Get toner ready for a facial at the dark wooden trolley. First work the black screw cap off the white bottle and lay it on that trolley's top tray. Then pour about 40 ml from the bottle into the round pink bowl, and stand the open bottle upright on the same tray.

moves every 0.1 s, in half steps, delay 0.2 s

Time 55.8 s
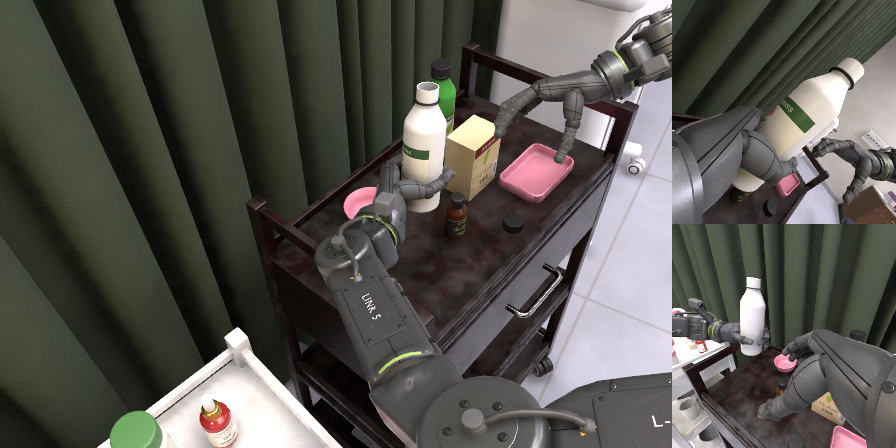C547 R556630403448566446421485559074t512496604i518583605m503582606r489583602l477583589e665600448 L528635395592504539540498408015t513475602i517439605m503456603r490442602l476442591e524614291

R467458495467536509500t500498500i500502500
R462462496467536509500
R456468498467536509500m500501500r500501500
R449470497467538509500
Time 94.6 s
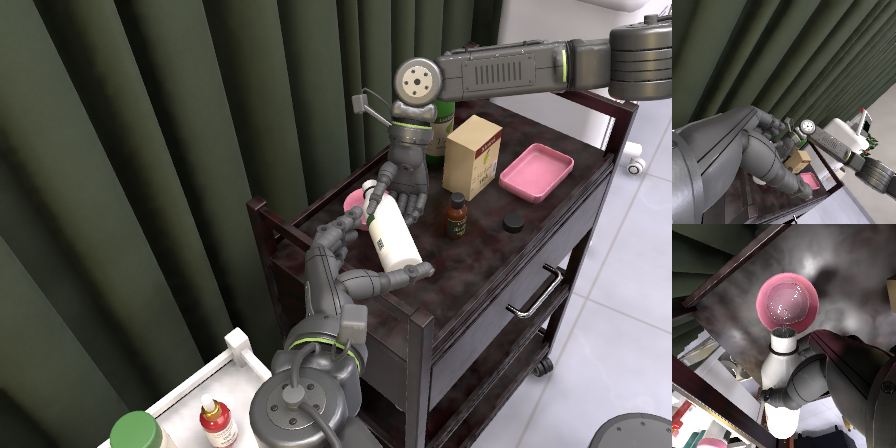C547 R507661398458530414522595523040t518510605i517563605m502562610r489561602l476551592e595612414 L507609340574518565566501424080t513507604i518414605m504414605r489414602l477416588e536592237

hold
hold
hold
hold
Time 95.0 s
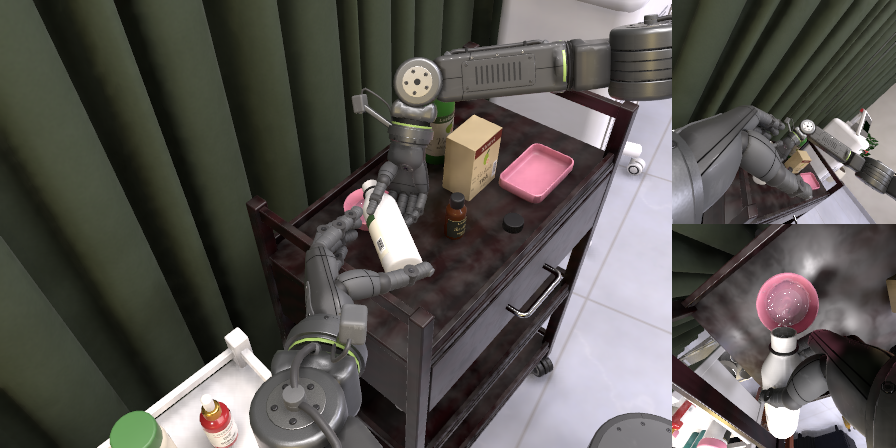C547 R507661398458530414522595523040t518510605i517563605m502562610r489561602l476551592e595612414 L507609340574518565566501424080t513507604i518414605m504414605r489414602l477416588e536592237

hold
hold
hold
hold
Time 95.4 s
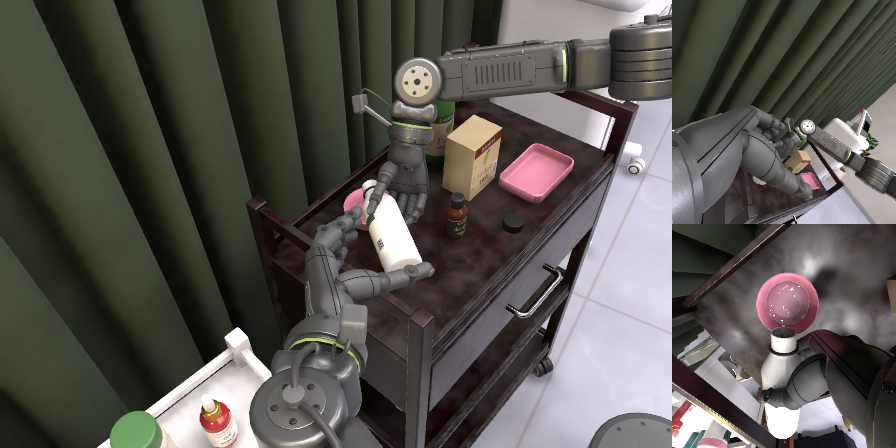C547 R507661398458530414522595523040t518510605i517563605m502562610r489561602l476551592e595612414 L507609340574518565566501424080t513507604i518414605m504414605r489414602l477416588e536592237

hold
hold
hold
hold
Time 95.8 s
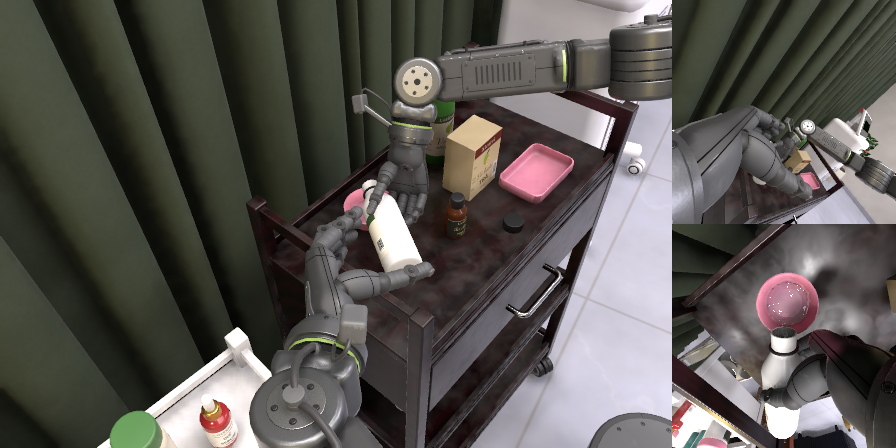C547 R507661398458530414522595523040t518510605i517563605m502562610r489561602l476551592e595612414 L507609340574518565566501424080t513507604i518414605m504414605r489414602l477416588e536592237

hold
hold
hold
hold
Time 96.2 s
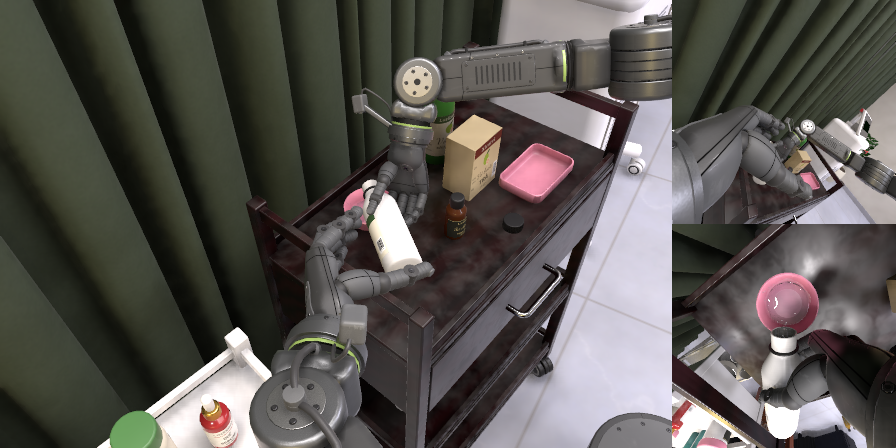C547 R507661398458530414522595523040t518510605i517563605m502562610r489561602l476551592e595612414 L507609340574518565566501424080t513507604i518414605m504414605r489414602l477416588e536592237

hold
hold
hold
hold
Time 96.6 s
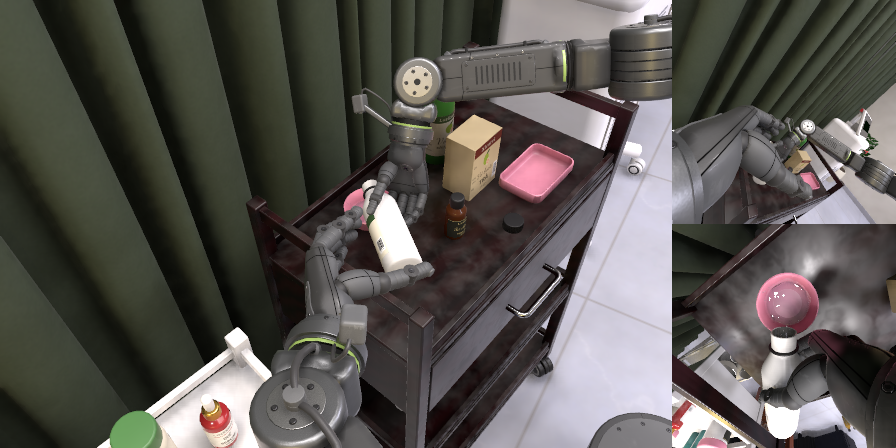C547 R507661398458530414522595523040t518510605i517563605m502562610r489561602l476551592e595612414 L507609340574518565566501424080t513507604i518414605m504414605r489414602l477416588e536592237

hold
hold
hold
hold
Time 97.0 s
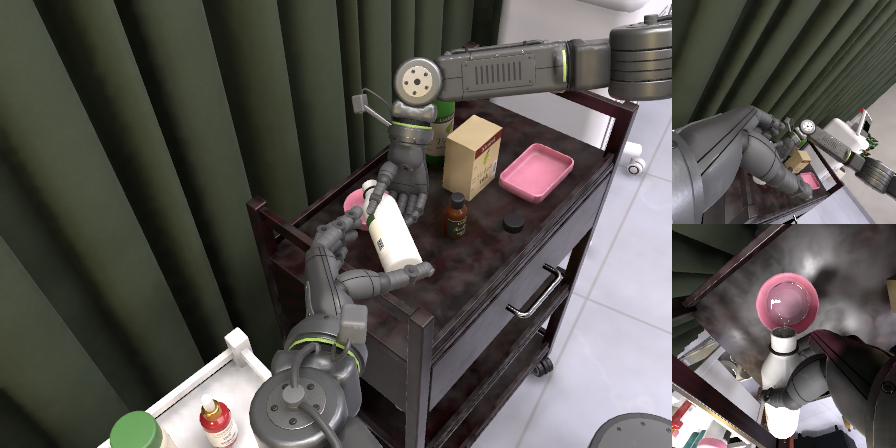C547 R507661398458530414522595523040t518510605i517563605m502562610r489561602l476551592e595612414 L507609340574518565566501424080t513507604i518414605m504414605r489414602l477416588e536592237

hold
hold
R504496501
R504496501498500501500
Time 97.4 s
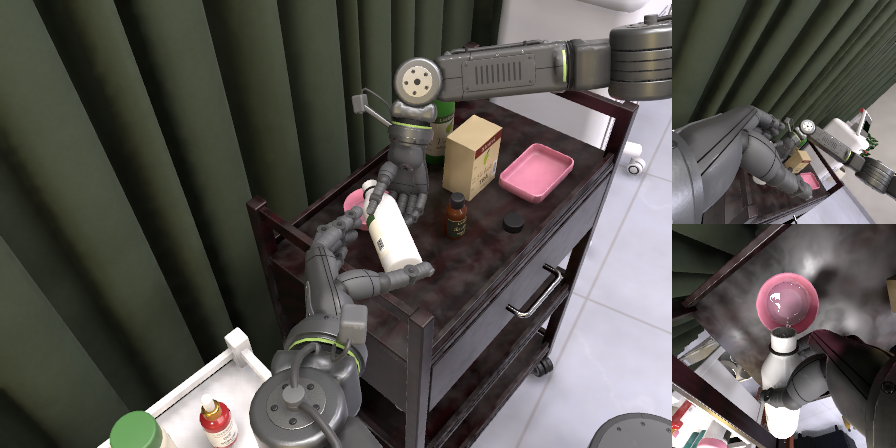C547 R507661398458530414522595523040t518510605i517563605m502562610r489561602l476551592e595612414 L507609340574518565566501424080t513507604i518414605m504414605r489414602l477416588e536592237

R504496501496500499500
R504496501
hold
hold
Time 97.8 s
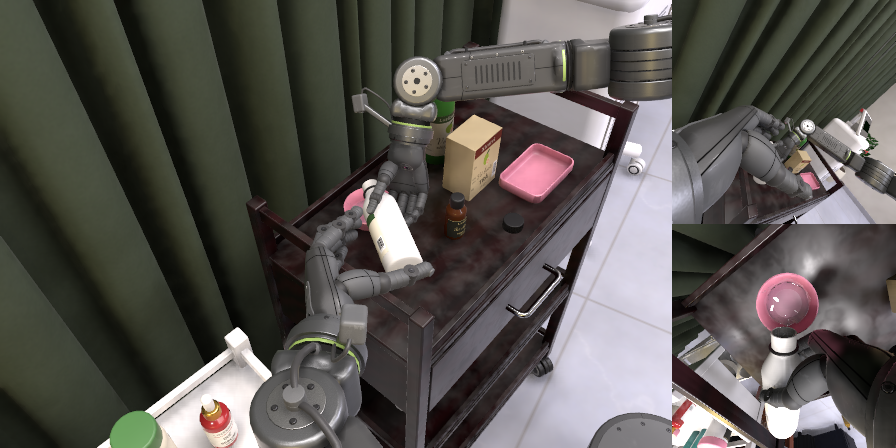C547 R507661398458529414522595521040t518510605i517563605m502562610r489561602l476551592e595612414 L507609340574518565566501424080t513507604i518414605m504414605r489414602l477416588e536592237

R504496499
hold
hold
hold
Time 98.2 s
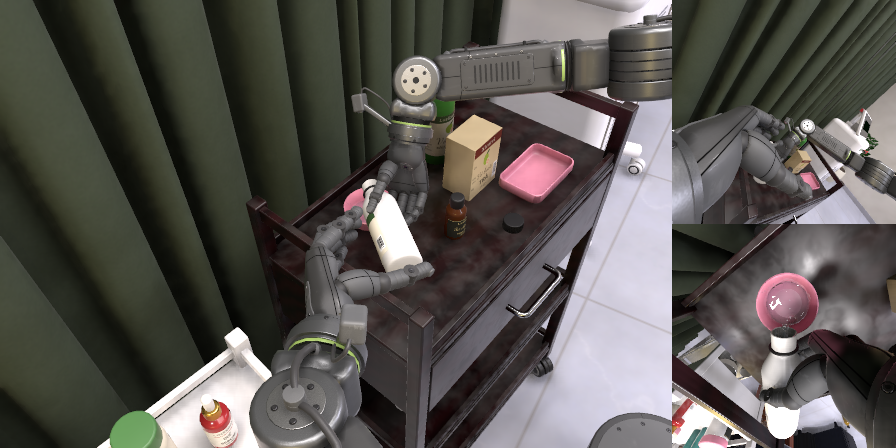C547 R507661398458529414522595521040t518510605i517563605m502562610r489561602l476551592e594612413 L507609340574518565566501424080t513507604i518414605m504414605r489414602l477416588e536592237

hold
hold
hold
hold
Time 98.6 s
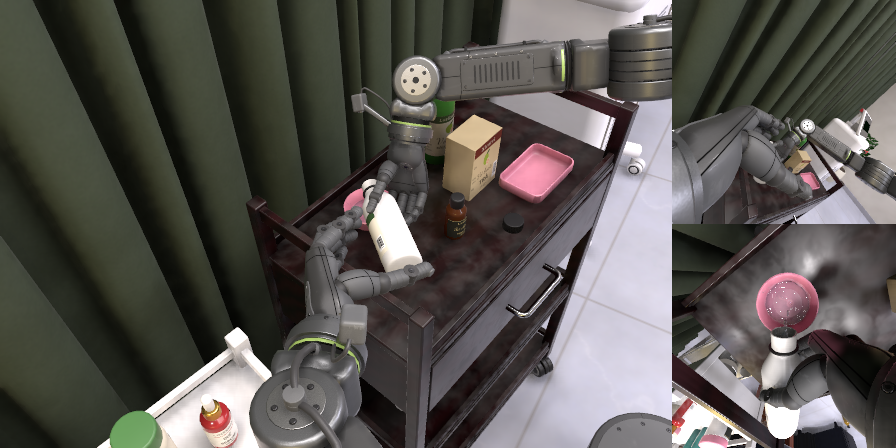C547 R507661398458529414522595521040t518510605i517563605m502562610r489561602l476551592e594612413 L507609340574518565566501424080t513507604i518414605m504414605r489414602l477416588e536592237

hold
hold
hold
hold
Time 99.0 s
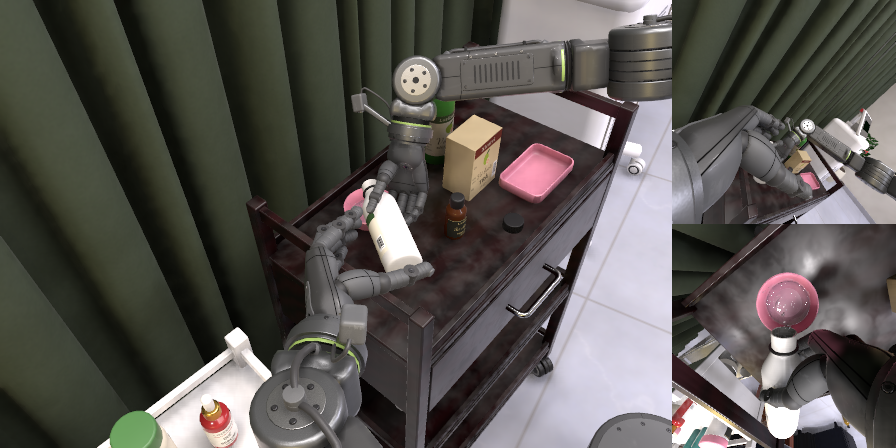C547 R507661398458529414522595521040t518510605i517563605m502562610r489561602l476551592e594612413 L507609340574518565566501424080t513507604i518414605m504414605r489414602l477416588e536592237

hold
hold
hold
hold
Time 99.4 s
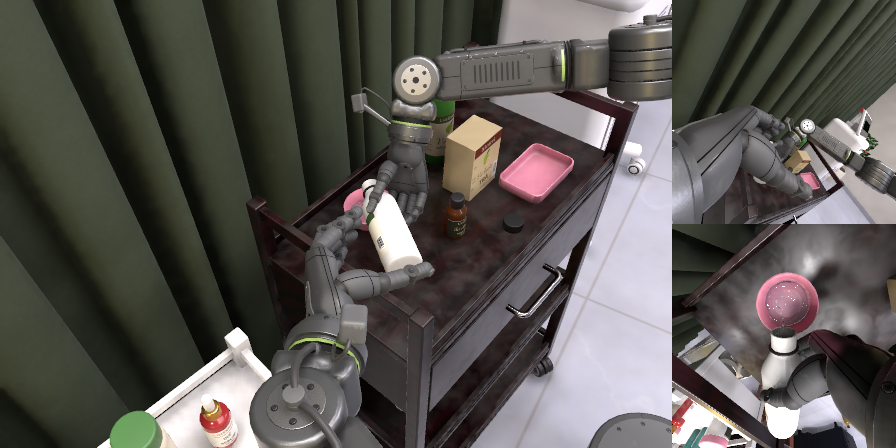C547 R507661398458529414522595521040t518510605i517563605m502562610r489561602l476551592e594612413 L507609340574518565566501424080t513507604i518414605m504414605r489414602l477416588e536592237

hold
hold
hold
hold
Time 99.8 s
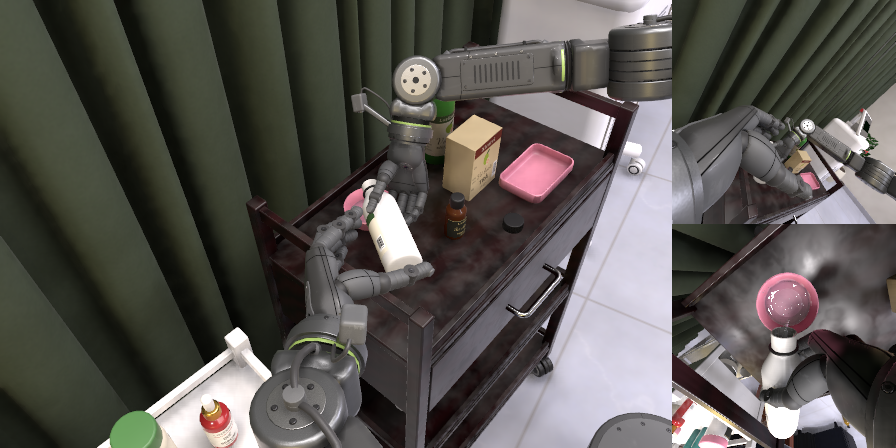C547 R507661398458529414522595521040t518510605i517563605m502562610r489561602l476551592e594612413 L507609340574518565566501424080t513507604i518414605m504414605r489414602l477416588e536592237

hold
hold
hold
R504498499504500501500
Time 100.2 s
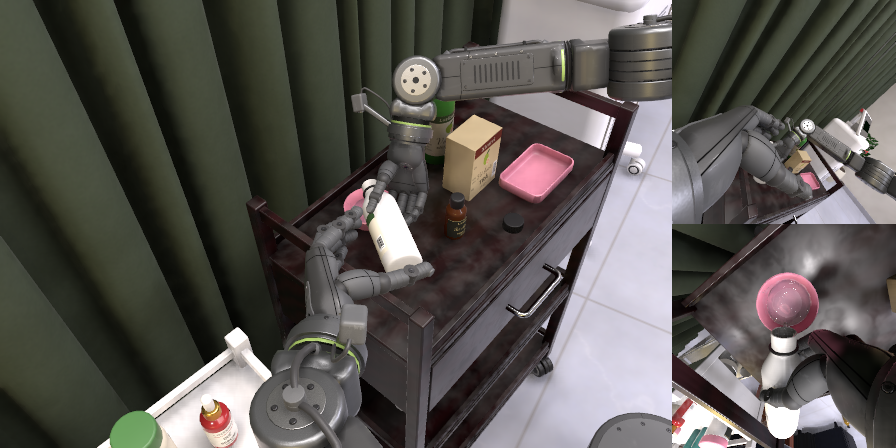C547 R507661398458529414522595521040t518510605i517563605m502562610r489561602l476551592e594612413 L507609340574518565566501424080t513507604i518414605m504414605r489414602l477416588e536592237

R504500499511500503500
R506504498520500505500
R506506498527500507500t499542486i500481495m502474490
R506502498529500508500t499546483i500479494m502473489e518492528
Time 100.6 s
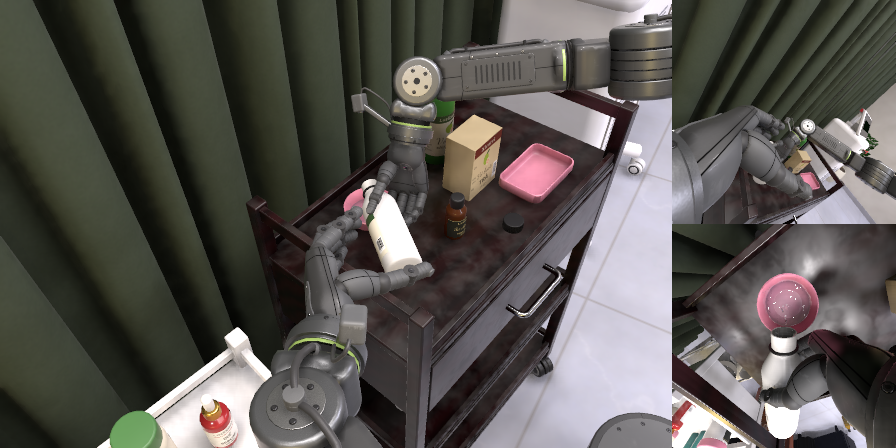C547 R507661398458533416521594526040t518510605i517563605m502562610r489561602l476551592e596612415 L507609340574518565566501424080t513507604i518414605m504414605r489414602l477416588e536592237

R504496499531500508500t500549479i499477493m501472488r501495499
R504488499531500508500t501551478i499476492m500471488
R504482499531500508500
R504480499527500507500
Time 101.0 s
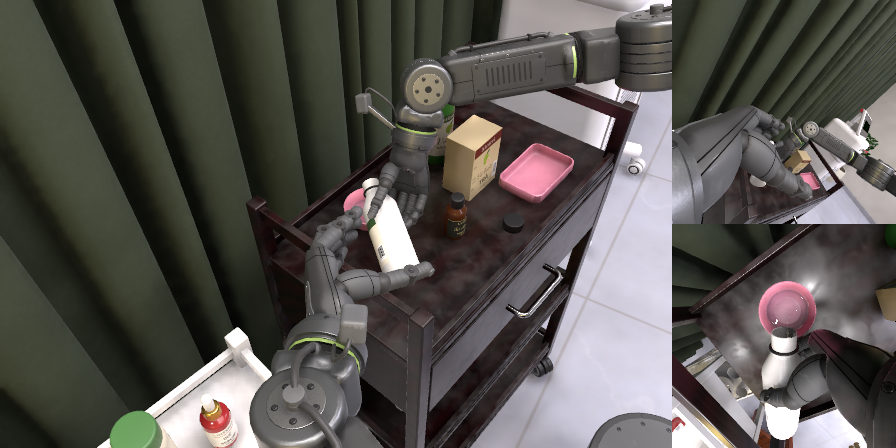C547 R507662398456547424517588544037t520513605i517561605m500562610r489560602l476551592e599611420 L507609340574518565566501424080t513507604i518414605m504414605r489414602l477416588e536592237

R504482501522500506500
hold
R502492501
hold
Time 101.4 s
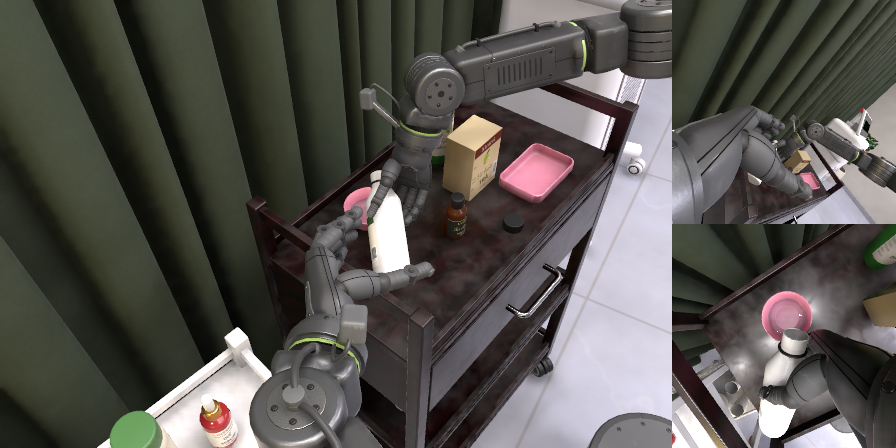C547 R508660398454554429514583554037t521512605i518561605m504562610r490560602l476551592e600608423 L507609340574518565566501424080t513507604i518414605m504414605r489414602l477416588e536592237

Rt498546481i499479494m501472489
Rt496539487i499484496m500475491r500497500
Rt496538488
hold
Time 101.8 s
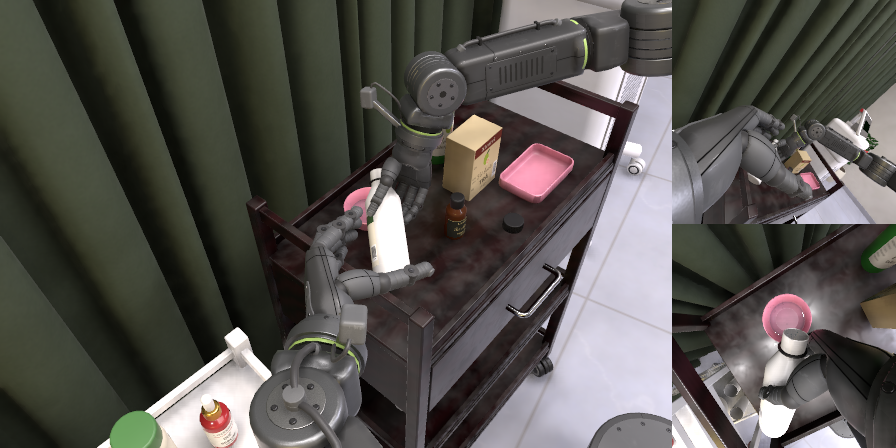C547 R507660398454555430514582555037t520512605i519561605m508562610r490561602l476551592e600608423 L507609340574518565566501424080t513507604i518414605m504414605r489414602l477416588e536592237

Rr501495499
hold
Rm503474490
hold
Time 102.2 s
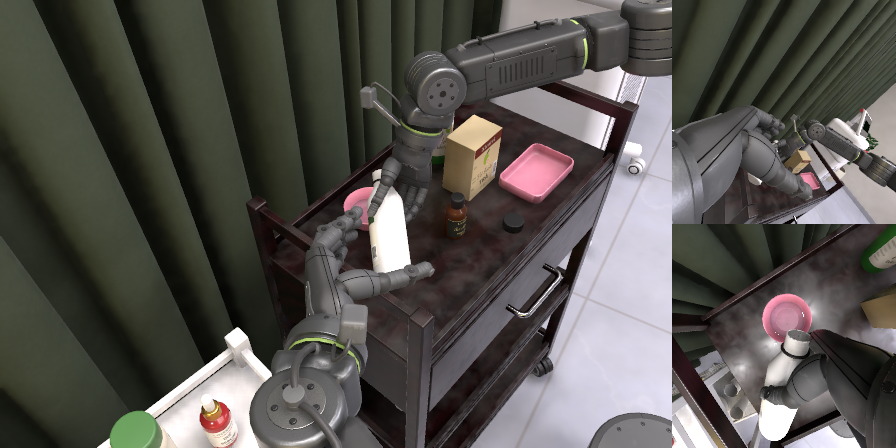C547 R507659398454554430514582555036t520513605i518561605m501562610r489561602l476551592e600608423 L507609340574518565566501424080t513507604i518414605m504414605r489414602l477416588e536592237

hold
hold
hold
hold
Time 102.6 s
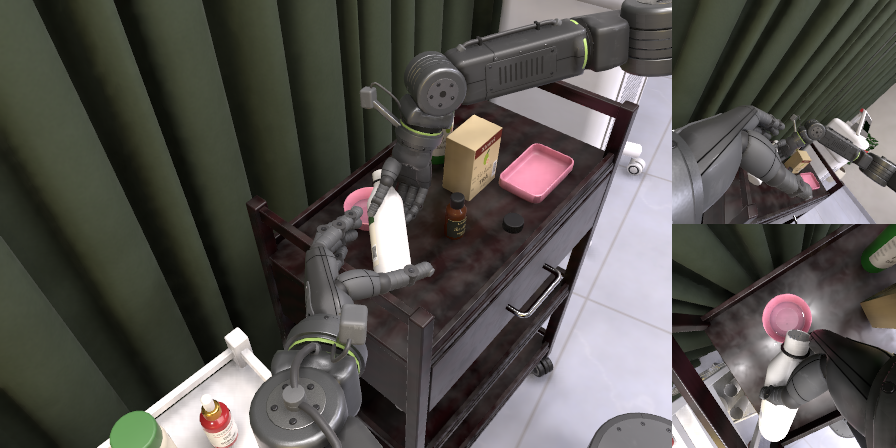C547 R507659398454554430514583555036t520513605i518560605m500562610r489561602l476551592e600608423 L507609340574518565566501424080t513507604i518414605m504414605r489414602l477416588e536592237

R504494499504498501500
R504492499509496502500t495537488m504474490r501495499
R503486497516494506500t496539486i499484495m504473489
R503480497523492508500t497543483i499482494m504472488
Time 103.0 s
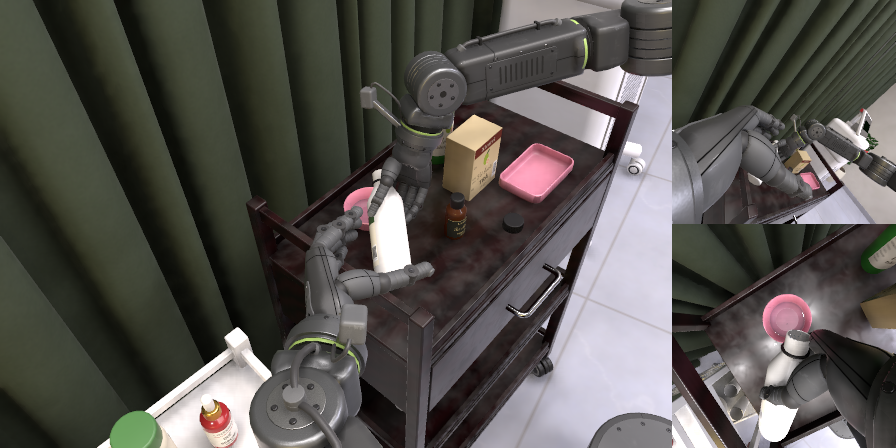C547 R507659398454556431513581556036t520513605i518560605m500562610r489561602l476551592e600607423 L507609340574518565566501424080t513507604i518414605m504414605r489414602l477416588e536592237

R503474495530488510500t497546480i499480493m503470487r501494499
R500468494537486513500t498548479i500479493
R502468491539484514500m501471487
R501466489542482515500m497475489r501493498
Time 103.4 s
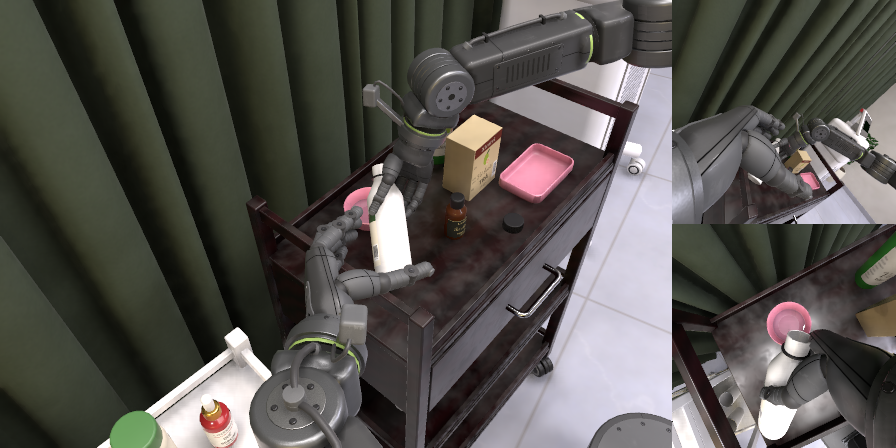C547 R507656398455564437506572569035t519513605i517560605m507561610r488561602l476551592e600604424 L507609340574518565566501424080t513507604i518414605m504414605r489414602l477416588e536592237

R501470489542482515500m499473489
R501472489544484515500t498545479m503471487r501492498l503499500e489466497
R501476487541484513500m498475489
R500478485541484513500m496477491r501492498l504498499
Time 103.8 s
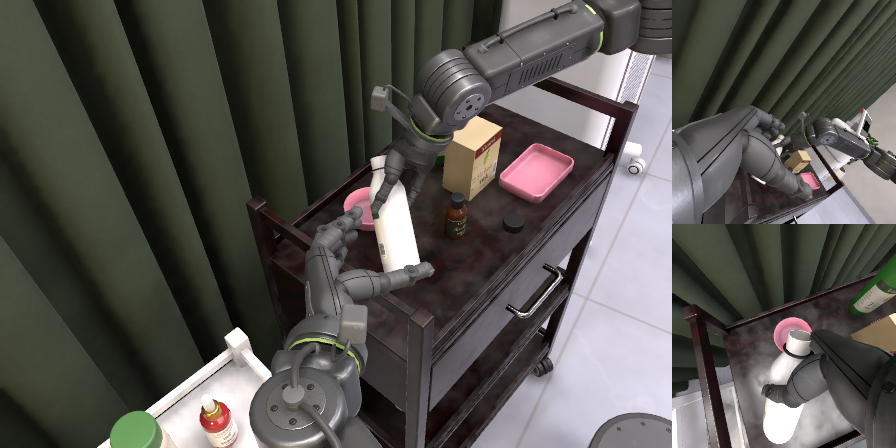C547 R507651397455575452492550586029t519516604i518557604m506559609r488562602l474552592e600599425 L507609340574518565566501424080t513507604i518414605m504414605r489414602l477416588e536592237

R500480485541482513500i499483494m499475489l505495498
R500484485542482515500
R500488485544484515500l505497499
R501492483544484515500m497477490
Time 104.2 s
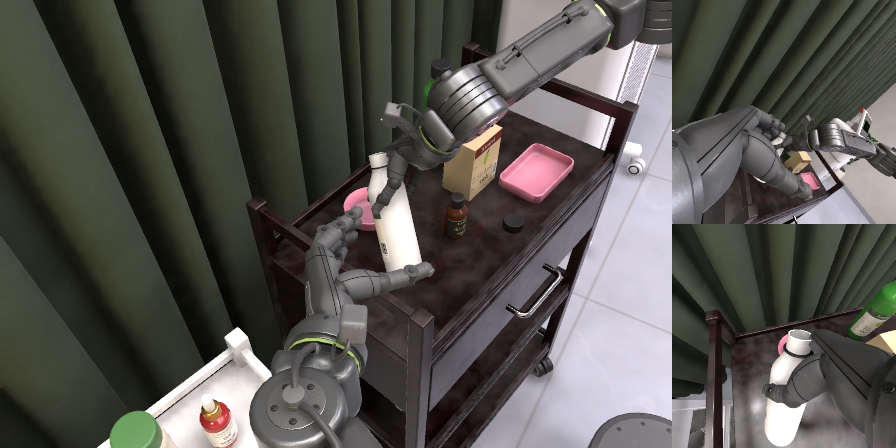C547 R507649395453581464481531593029t519517604i518557604m507559609r488562602l474552592e598595424 L507609340574518565566501424080t513507604i518414605m504414605r489414602l477416588e536592237

R501494483542484515500
R501498483541484513500e484490481
R500504485539484514500t499542480i499484495m501474488e481494478
R500510485539484512500
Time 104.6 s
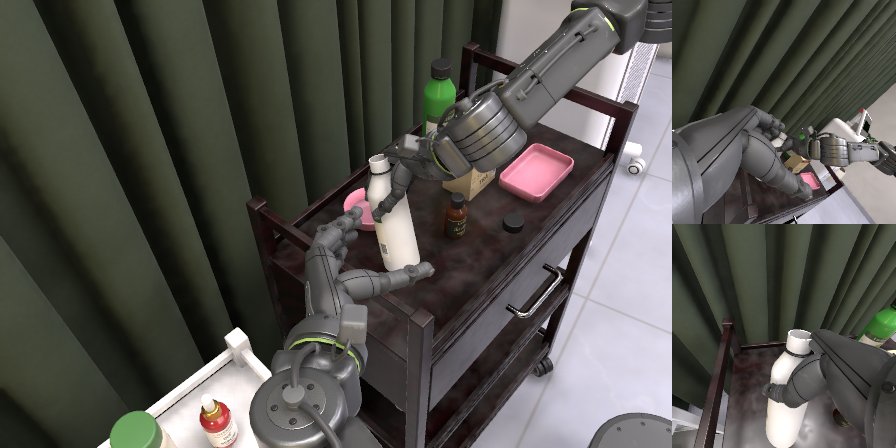C547 R506648393449584480471505596027t519517604i517556604m502559609r488561602l473551591e596593421 L507609340574518565566501424080t513507604i518414605m504414605r489414602l477416588e536592237

R501516487534486511500
R504518491527490509500t498542480m498477490l506498499
R505516495521492507500m497479491r502492498
R503512497514494504500
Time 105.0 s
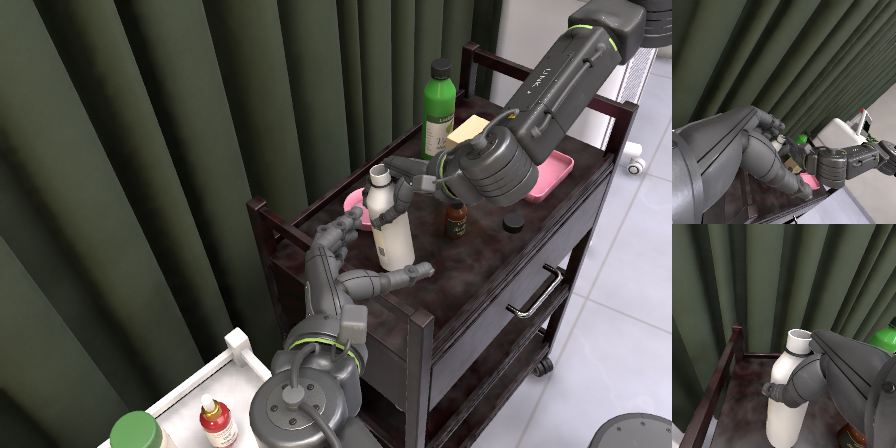C547 R506651391445583494463483591026t519518604i517556604m507557609r488561602l474552591e593594418 L507609340574518565566501424080t513507604i518414605m504414605r489414602l477416588e536592237

Rt496535486i500489497m498480492r502493499l507499500
Rt495531490i500491498m498482493r501494499
R504500499502500501500
Rm499481492l506498499
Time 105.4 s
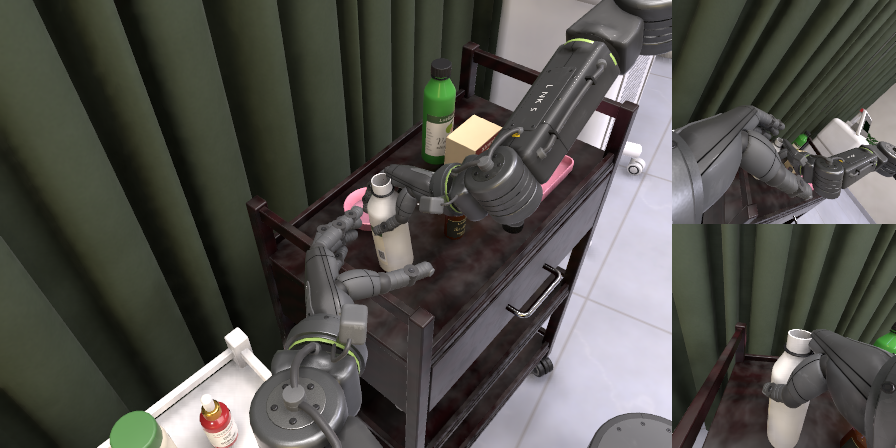C547 R506652391444583496462478590027t518518604i517556604m505557609r488562602l474553592e593595417 L507609340574518565566501424080t513507604i518414605m504414605r489414602l477416588e536592237

hold
hold
R502498501499500502500t496528491i499493498m499483493l506499499
R504500501499500504500t496525493i499495499m499484494r501494499
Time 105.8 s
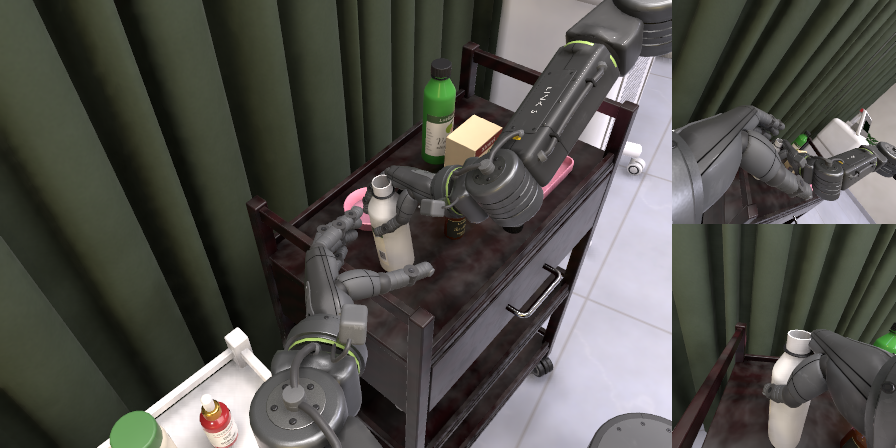C547 R506653391443582497462477590026t518518604i517556604m505557609r488562602l474553591e593595417 L507609340574518565566501424080t513507604i518414605m504414605r489414602l477416588e536592237

R509502502498500509500t495522494i500496499l507500500
R511506501499500511500t495521495i500497499m499485494r501495499l506500500
R513508501500500515500t495520495l506500500
R513510501500500515500t496519496i500498500
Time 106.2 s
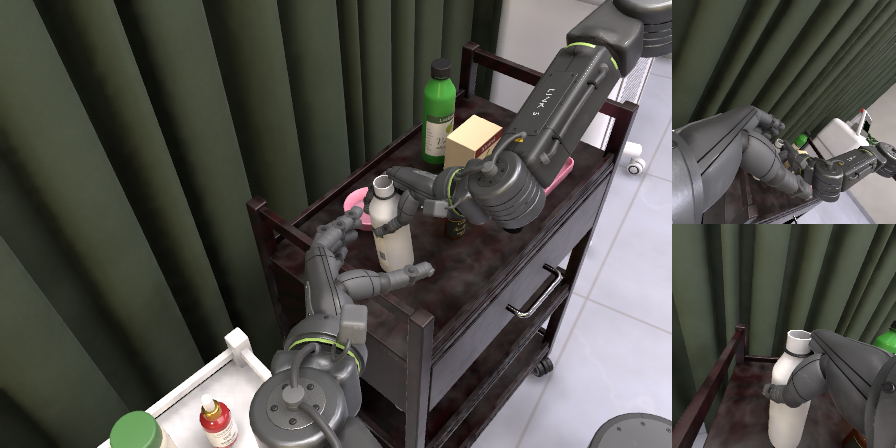C547 R506653391440580496463476590027t517517604i517556604m505557609r488562602l475555592e593596418 L507609340574518565566501424080t513507604i518414605m504414605r489414602l477416588e536592237

R510510499l505500499
R508510500500500508500t496518496
R504508501m499486495l504500500
R504506501t497518496
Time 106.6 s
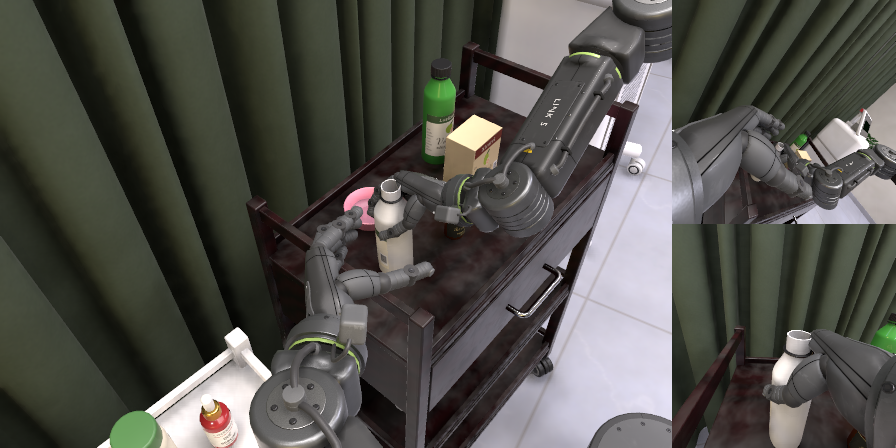C547 R507655391435576497465474590028t517517604i517557605m505557609r488562602l476556591e594599419 L507609340574518565566501424080t513507604i518414605m504414605r489414602l477416588e536592237

Ri499498499l503499500
hold
Rt498518496l502498499
Rt498521495i500497500m501485494l502497500
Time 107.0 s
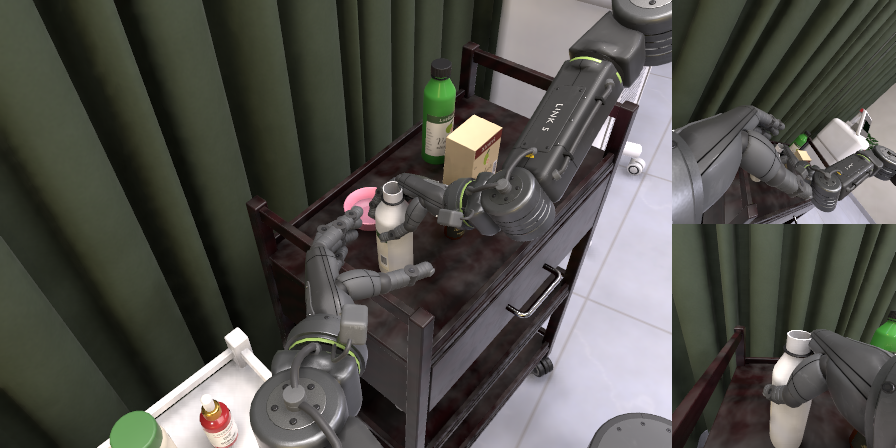C547 R508655391434575497465473590027t517517604i516556604m504557609r488562602l476556592e595600419 L507609340574518565566501424080t513507604i518414605m504414605r489414602l477416588e536592237

Rt498523494m501484494
Rt498523494i500495499l502497500
Rt499512498i500498500m499492498r501497499l501499500
Rt500499500i500500499m499500500r500499500l500500499
